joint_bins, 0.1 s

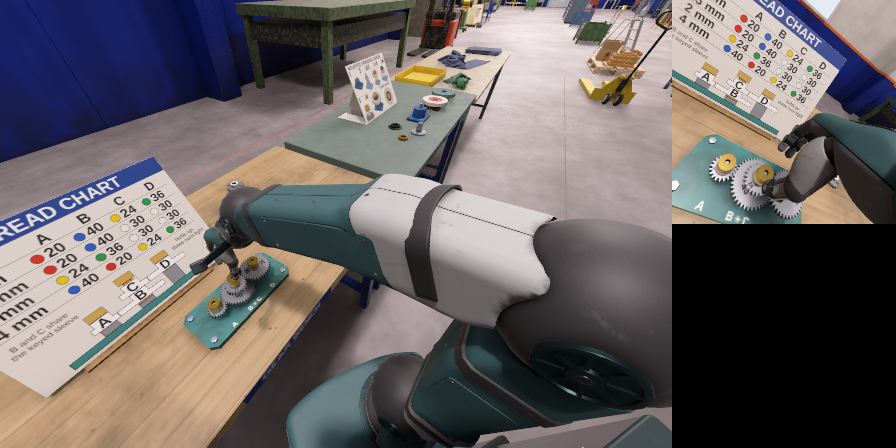R joints -32 -13 126 29 10, 406 238 1002, -4 10 -99, 92 40 0, 46, tips 15 16 125, 21 77 126, 4 78 126. Torso joints 491. Base. Camera 16 142 1446, 66 -27 -70, -38 -93 0

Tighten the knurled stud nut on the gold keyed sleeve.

129 128 123 134 118 160 128 128 128 128 128 128 128 128 128 128 128 128 128
